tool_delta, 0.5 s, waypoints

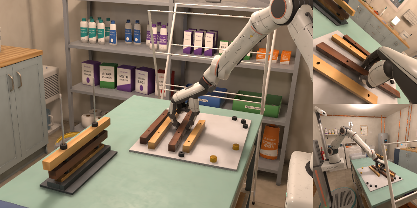R 128 630 1467, 0 100 1, -96 0 28, 20, tips 21 46 176, 34 87 178, 9 87 178, -14 57 87, -30 57 78. Base. Camera 664, 1 34 94, 100 -2 0

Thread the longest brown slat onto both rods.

R504503460500501499485t504533487i497484494m499485493r499502494l499502495
